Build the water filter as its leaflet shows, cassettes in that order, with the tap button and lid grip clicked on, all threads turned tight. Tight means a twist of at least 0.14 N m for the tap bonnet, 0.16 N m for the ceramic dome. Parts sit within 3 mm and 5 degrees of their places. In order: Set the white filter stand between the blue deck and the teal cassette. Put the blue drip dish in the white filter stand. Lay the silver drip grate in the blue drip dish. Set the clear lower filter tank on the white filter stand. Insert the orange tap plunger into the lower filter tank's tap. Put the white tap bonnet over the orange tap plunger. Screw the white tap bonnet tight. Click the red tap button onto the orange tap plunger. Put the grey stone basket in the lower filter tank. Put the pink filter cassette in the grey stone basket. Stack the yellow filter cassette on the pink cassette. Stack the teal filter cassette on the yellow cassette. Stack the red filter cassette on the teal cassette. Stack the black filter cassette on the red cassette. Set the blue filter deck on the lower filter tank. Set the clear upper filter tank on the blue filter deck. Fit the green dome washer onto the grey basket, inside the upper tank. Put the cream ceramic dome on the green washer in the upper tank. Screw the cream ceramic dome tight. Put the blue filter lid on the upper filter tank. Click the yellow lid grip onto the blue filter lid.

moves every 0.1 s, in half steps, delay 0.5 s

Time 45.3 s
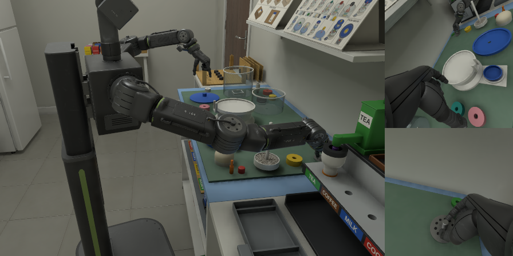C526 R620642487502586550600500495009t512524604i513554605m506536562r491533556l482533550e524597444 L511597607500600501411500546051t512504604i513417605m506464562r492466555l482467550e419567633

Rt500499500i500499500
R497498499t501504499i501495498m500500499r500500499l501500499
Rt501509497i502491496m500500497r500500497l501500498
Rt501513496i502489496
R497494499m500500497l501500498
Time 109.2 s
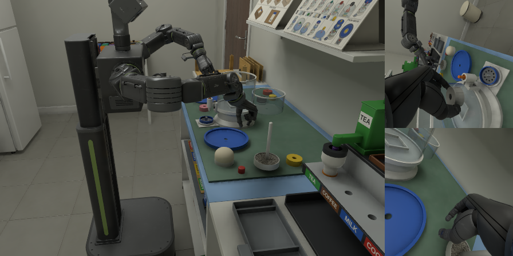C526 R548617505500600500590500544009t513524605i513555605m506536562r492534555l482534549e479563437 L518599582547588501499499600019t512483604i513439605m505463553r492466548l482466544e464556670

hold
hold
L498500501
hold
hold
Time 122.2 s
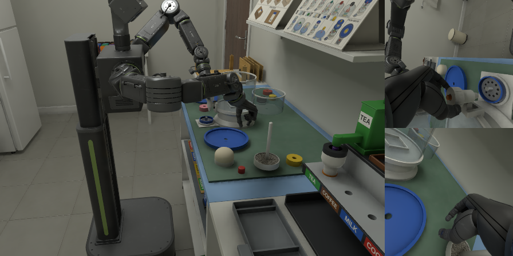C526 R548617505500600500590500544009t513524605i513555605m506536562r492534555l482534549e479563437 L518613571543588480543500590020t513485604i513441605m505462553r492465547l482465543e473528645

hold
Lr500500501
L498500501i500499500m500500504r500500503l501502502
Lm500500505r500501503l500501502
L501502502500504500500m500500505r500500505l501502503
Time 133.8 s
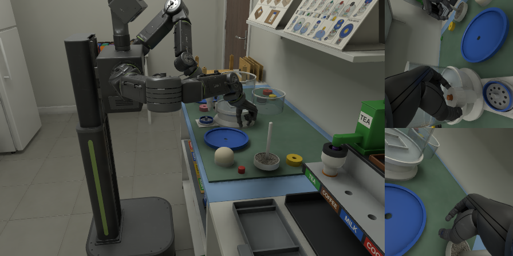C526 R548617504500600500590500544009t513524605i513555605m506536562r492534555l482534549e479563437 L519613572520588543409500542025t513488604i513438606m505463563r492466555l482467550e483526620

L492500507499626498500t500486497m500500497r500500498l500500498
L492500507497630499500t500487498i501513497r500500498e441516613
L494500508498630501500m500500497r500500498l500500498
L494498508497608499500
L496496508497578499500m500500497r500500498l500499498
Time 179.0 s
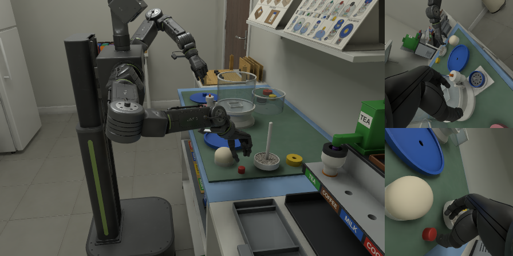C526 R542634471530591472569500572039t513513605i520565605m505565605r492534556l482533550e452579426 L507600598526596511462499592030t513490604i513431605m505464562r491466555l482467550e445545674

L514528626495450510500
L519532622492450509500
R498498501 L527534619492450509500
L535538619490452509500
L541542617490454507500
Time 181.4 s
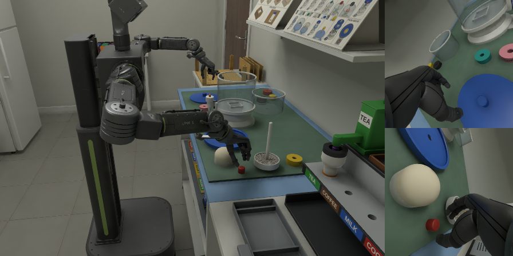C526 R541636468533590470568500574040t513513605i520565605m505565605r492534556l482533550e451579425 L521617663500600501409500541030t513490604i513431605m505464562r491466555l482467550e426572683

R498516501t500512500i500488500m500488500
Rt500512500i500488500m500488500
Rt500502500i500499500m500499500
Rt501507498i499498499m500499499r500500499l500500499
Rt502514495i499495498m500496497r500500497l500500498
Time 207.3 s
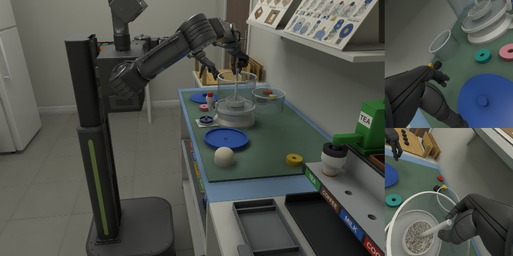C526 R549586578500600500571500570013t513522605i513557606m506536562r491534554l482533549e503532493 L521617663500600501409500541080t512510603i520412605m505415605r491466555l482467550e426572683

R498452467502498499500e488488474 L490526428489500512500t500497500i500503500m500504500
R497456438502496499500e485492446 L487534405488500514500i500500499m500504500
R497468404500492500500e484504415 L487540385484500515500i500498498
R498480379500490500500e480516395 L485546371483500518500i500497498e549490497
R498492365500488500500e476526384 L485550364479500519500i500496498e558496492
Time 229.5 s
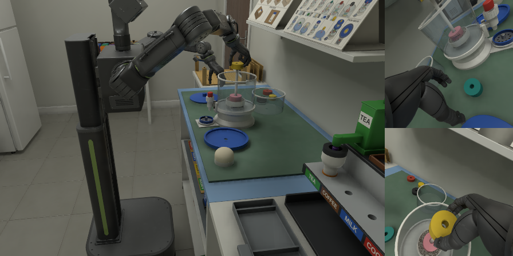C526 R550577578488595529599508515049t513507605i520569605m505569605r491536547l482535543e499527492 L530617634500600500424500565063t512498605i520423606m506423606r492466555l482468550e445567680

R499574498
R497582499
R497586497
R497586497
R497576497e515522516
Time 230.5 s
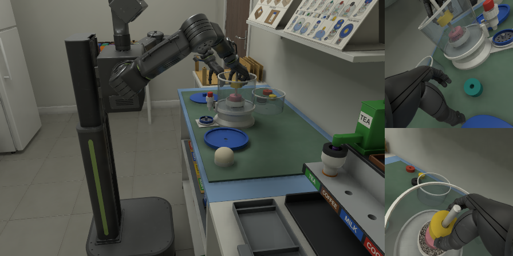C526 R550602577487595529598508515049t513507605i520569605m505569605r491536547l482535543e504533495 L530617634500600500424500565063t512498605i520423606m506423606r492466555l482468550e445567680

hold
hold
hold
R499498498t500509500i500496500m500496500
R499496498t500499500i500499500m500499500
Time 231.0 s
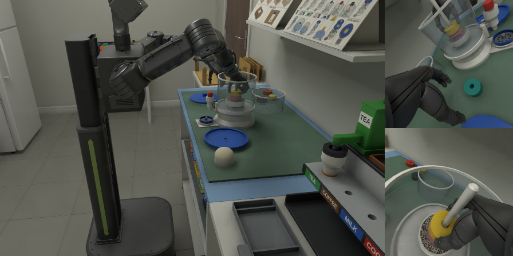C526 R550609577488595529598508515049t513507605i520569605m505569605r491536547l482535543e506536495 L530617634500600500424500565063t512498605i520423606m506423606r492466555l482468550e445567680

Ri500501500m500501500
Rt500499500i500502500m500502500
Rt500499500i500503500m500502500
Rt500498500i500503500m500503500
Rt500495500i500507500m500506500r500498502l500499503
Rt500497500m500506500r500499503
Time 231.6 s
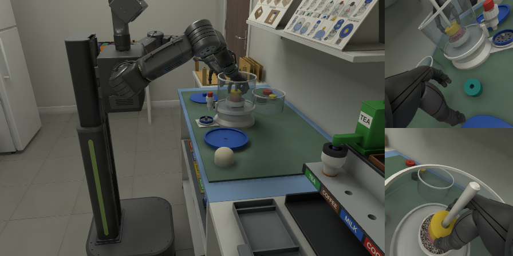C526 R550609577488595529598508515052t513505605i520569605m505569605r491536547l482535543e506536495 L530617634500600500424500565063t512498605i520423606m506423606r492466555l482468550e445567680

Rr500498506l501498505
Rr500500504l500500503
Rr500500502l500500503
Rr500500502l500500501
R497496497l501500501 L499500496498500501500t500503500i500497500m500497500
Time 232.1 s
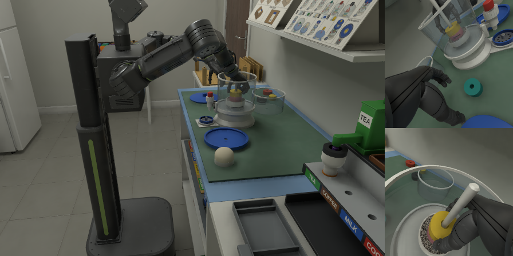C526 R550609577488595529599508515062t513501605i520576605m505576605r491535549l481534545e506536495 L530617634500600500424500565063t512498605i520423606m506423606r492466555l482468550e445567680

R497478497l501500501 L502512487493498504500
R497454497499498498500r500500502 L506528477488494510500t500503500
R498426494497496497500 L510548465481490514500
R498406488494494495500 L514562458477488520500
R497390471492490496500l500499501e472466469 L517568453471486522500
R498382453490488495500e467466456 L516568451471486520500
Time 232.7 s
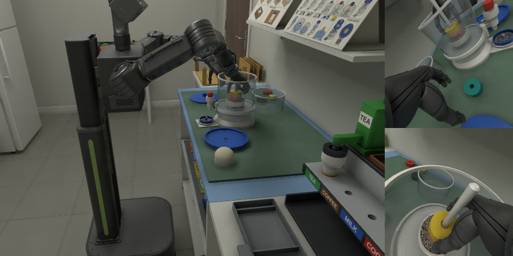C526 R550609577488595529599508515064t513501605i520578605m505577605r491534554l482533549e506536495 L530617634500600499424500565066t512500605i520421606m506421606r492466555l482468550e446567680

R498388425490486495500e465470435 L514560456474486517500
R497408403488486495500 L512550465479488513500
R497450382488486495500 L507532475486492509500
R497492369487486493500
R496530367489488493500e471530394
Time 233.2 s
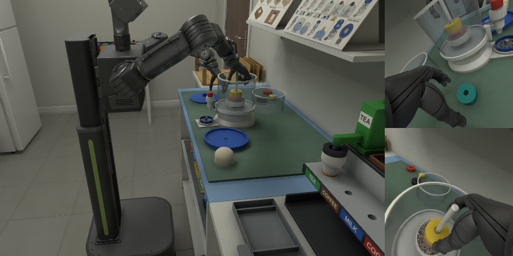C526 R550593575489596526598507518064t513501605i520578605m505577605r491534555l482533550e501530490 L532627627489598485419500559069t512502605i520420606m506420606r492466555l482468550e454570677

R497554369489488493500e470538398
R494570374489488493500e472548404
R495578378487486493500e478568404
R495586382487486493500e479580406
R496588386487486493500e478594408
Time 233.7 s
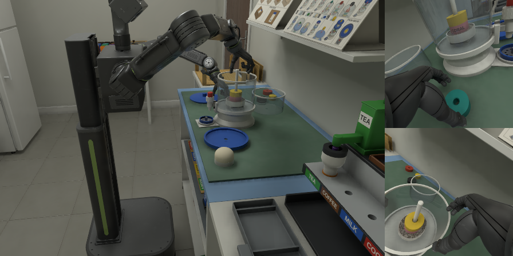C526 R549581555491598517596504527064t513501605i520578605m505577605r491534555l482533550e495530471 L534635621482594472416500554069t512502605i520420606m506420606r492466555l482468550e458573676

R496590388489488493500
R496590392489488493500e463592421
R496584401489488493500e463584436
R496576413492490494500
R496562428492492494500
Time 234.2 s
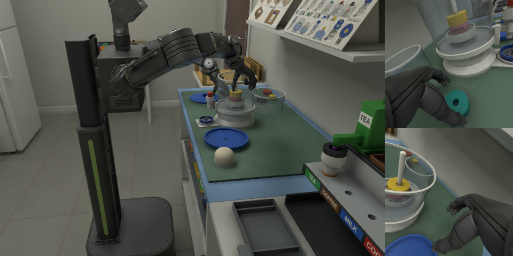C526 R549595530495599509594502535064t513501605i520578605m505577605r491534555l482533550e489543452 L534635620483594472416500554069t512502605i520420606m506420606r492466555l482468550e458573676

R497548444494494495500
R495530464
R497514482
hold
hold
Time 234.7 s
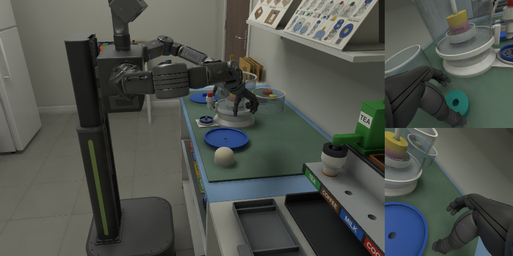C526 R549612510499600503590500543064t513501605i520578605m505577605r491534555l482533550e482559439 L534635620483594472416500554069t512502605i520420606m506420606r492466555l482468550e458573676

hold
hold
hold
hold
R499498503
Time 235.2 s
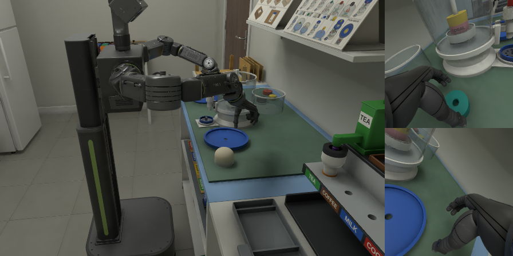C526 R548617505500600501590499545064t513501605i520578605m505577605r491534555l482533550e479562437 L534635620483594472416500554069t512502605i520420606m506420606r492466555l482468550e458573676

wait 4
L497516503
L497532503
L497542503e511512496
L498538501t500499500i500501500m500502500
L498528501t500493500i500507500m500508500
Lt500490500i500511500m500511500
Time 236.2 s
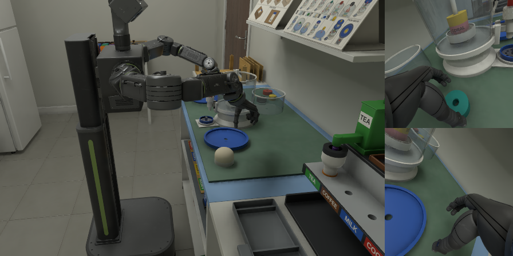C526 R548617505500600501590499544064t513501605i520578605m505577605r491534555l482533550e479562437 L534635620483595472416500554069t512502605i520420606m506420606r492466555l482468550e458573676

L498506501t500490500i500510500m500512500
Lt500491500i500509500m500505500
Lt500501500i500499500m500501500
Lt500495500i499501500m500503499
Lt501488499i499504499m499506498r500500497l500500498
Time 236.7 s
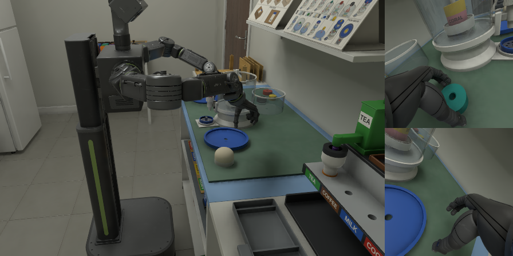C526 R548617505500600501590499544064t513501605i520578605m505577605r491534555l482533550e479561437 L534642621482594472416500554062t512498605i520424606m506424606r492466555l482468550e459576675

Lt501483498i499507499m499508498
L499496498l501500498
L499478498502498499500t500483498i500509499m500510498r500500498l501500498
L499456496t500483498r500500498
L499426496502496499500r500500498l500500498
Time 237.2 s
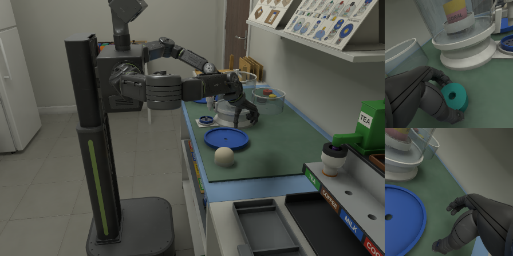C526 R548617505500600501590499544064t513501605i520578605m505577605r491534555l482533550e479561437 L534643621483595472416500554051t513494605i520430606m506430605r492466555l482468550e459576675

L499402496500496500500r500500498l500500498
L500380494500494500500e483456505
L501364491500494500500r500500498l500499498e486452502
L504356486500492500500e494444495
L504354480500492500500
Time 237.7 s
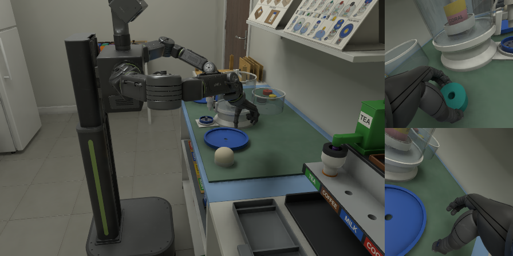C526 R548617505500600501590500544064t513501605i520578605m505577605r491534555l482533550e479561437 L534639621483595473415500553049t512493604i520431605m505431605r492466551l483467547e458574675

L508354472500492500500r499499499l500499499
L510356463500492500500
L516362451e529438472
L520370437498492501500
L527384418500492500500r500499499l500499499
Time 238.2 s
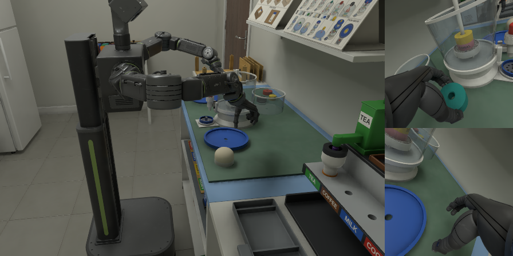C526 R548617505500600501590500544064t513501605i520578605m505577605r491534555l482533550e479562437 L535615619484595472413500550049t512493604i520431605m505431605r492466549l482467544e455564676

L533400404500492500500
L538422388500492500500
L542440380500492500500e572442421
L541460383e567450420
L538476394499494498500e558460425
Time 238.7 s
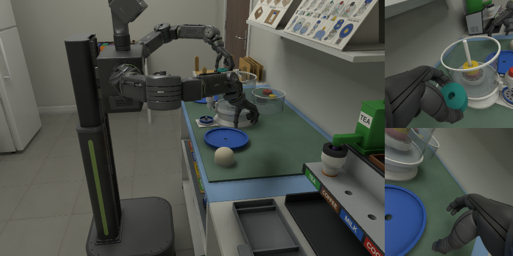C526 R548617505500600501590499544064t513501605i520578605m505577605r491534555l482533550e479562437 L538588610486595471411500545049t512493604i520431605m505431605r491465548l482466543e460552671

L528498416
L521512439497496499500
L510516465
L505510484
hold
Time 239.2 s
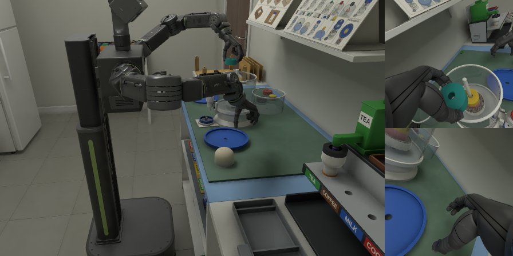C526 R548617505500600501590500544064t513501605i520578605m505577605r491534555l482533550e479562437 L546574589486595471409499541049t512493604i520431605m505431605r491464547l482465543e473542656

hold
hold
hold
hold
L497500503
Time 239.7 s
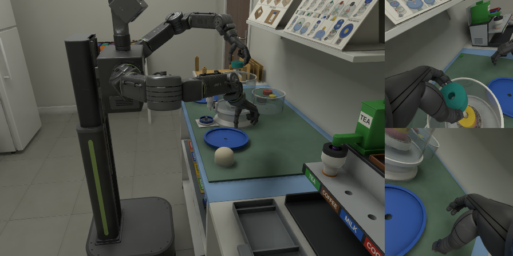C526 R548617505500600501590499544064t513501605i520578605m505577605r491534555l482533550e479562437 L549576578487595470408499539049t512493604i520431605m505431605r491464547l482465543e478541651

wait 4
L496504501502498499500
L496510501504498499500
L496516501
L496520501
L496528501
L496538501
L498552501e506516505
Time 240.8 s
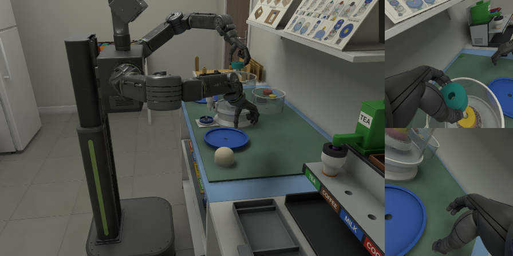C526 R548617505500600501590499544064t513501605i520578605m505577605r491534555l482533550e479562437 L549577579487595471408500538049t512493604i520431605m505431605r491464547l482465543e477541651

L498564501e508518504
L498576501e508522506
L496582501e512528505
L496580501e512528505
L496570501e511526503
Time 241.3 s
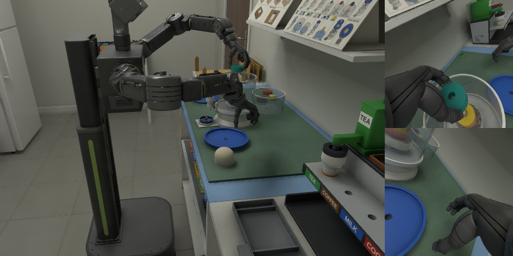C526 R548617505500600501590499544064t513501605i520578605m505577605r491534555l482533550e479562437 L549582579488595472407499538049t512493604i520431605m505431605r491464547l482465543e478542652

L496554501e509520501
L498538501e508516500
L498524501e506510498
Le504504499
hold
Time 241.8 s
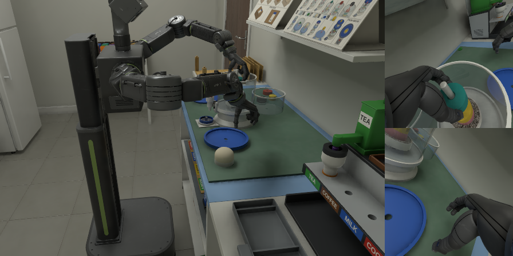C526 R548617505500600501590499544064t513501605i520578605m505577605r491534555l482533550e479562437 L549597578488595472407499538049t512493604i520431605m505431605r491464547l482465543e480547653

L496498501
L496498501
Li498508499
Lt501487499i498506500m501507499
Lt500496500i500502500m500502500
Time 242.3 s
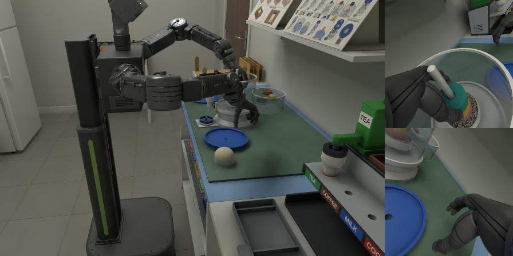C526 R548617505500600501590499544064t513501605i520578605m505577605r491534555l482533550e479562437 L549604579488595472407499538049t512493604i520431605m505431605r491464547l482465543e481549653

L498496501t500501500i501500500m500499500
Lt500501500i501499500
Lt500502500i500498500m500498500
Lt500502500i500497500m500498500
Lt500505500i500494500m500494500r500500501l500501501
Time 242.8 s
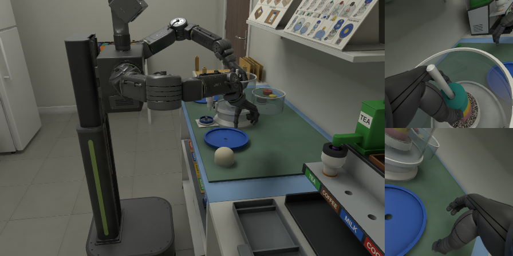C526 R548617505500600501590499544064t513501605i520578605m505577605r491534555l482533550e479561437 L549604579488595472407499538050t512493604i520430605m506430605r491464547l482465543e481548653

Li500494500m500494500r500502503
Lt501503500r500501505l500502504
Lr500501503
Lr500500502l501502503
Lr500500502l501500504
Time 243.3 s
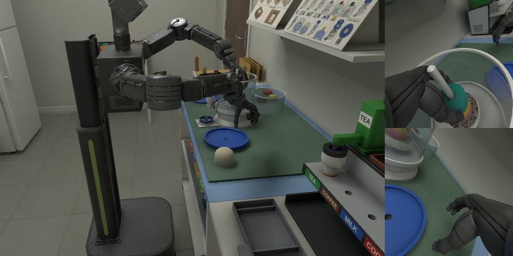C526 R548617505500600501590499544064t513501605i520578605m505577605r491534555l482533550e479561437 L549604578488595472407499538057t512497604i520427605m505427605r491464547l482465543e481548653

Lt500499500
L496494501t500502500i500497500m500497500r500500502
L496478501r500500502
L497454503499498498500
L493428513497488499500t500501500
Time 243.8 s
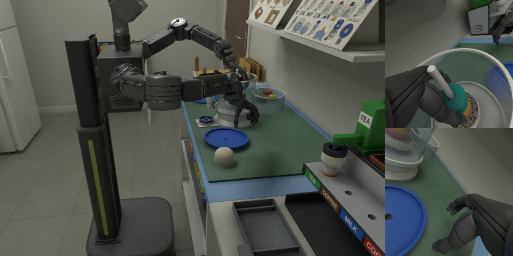C526 R548617505500600501590499544064t513501605i520578605m505577605r491534555l482533550e479561437 L549604578488595472407499538064t513499604i520423605m505423605r492466552l482468547e481548653

L487410525497480499500r500500501e465456509
L475406554498470501500
L463414583498466501500
L452436609496462501500
L443462627496460501500e401500571
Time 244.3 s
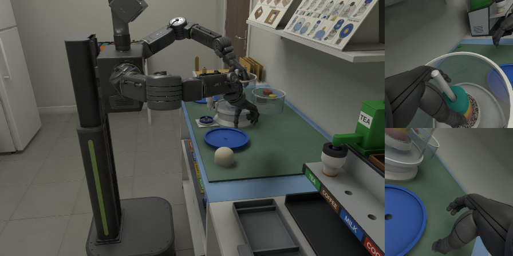C526 R548617505500600501590499544064t513501605i520578605m505577605r491534555l482533550e479561437 L549598579489595471407500536069t513501604i520420605m505420605r492466555l482467550e479547653

L437492633496460501500e394518575
L430516631496460501500e391534574
L423536622496460501500e394564575
L419550615496460501500e394584571
L414562608498460501500
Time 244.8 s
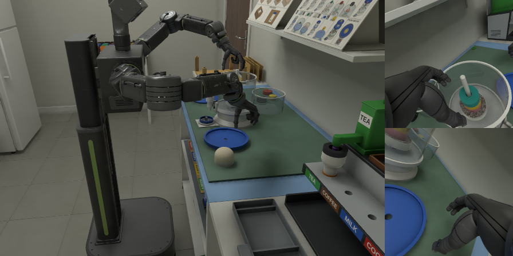C526 R548617505500600501590499544064t513501605i520578605m505577605r491534555l482533550e479562437 L543583594496594467401501515069t513502604i520420605m505420605r492466555l482467550e465540662

L413570603498460501500
L411576597498460501500
L410580593498460501500
L410586589498460501500
L410586582498462501500
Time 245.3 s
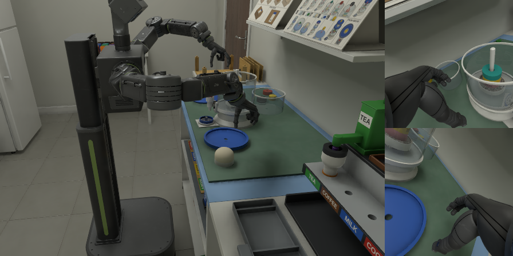C526 R548617505500600501590499544064t513501605i520578605m505577605r491534555l482533550e479562437 L530589619505593465401500487069t513502604i520420605m505420605r492466555l482467550e443552677

L416582574498464501500e386598485
L423574564498468501500e396578476
L437562553500474500500e412558473
L450546541500478500500
L468530527
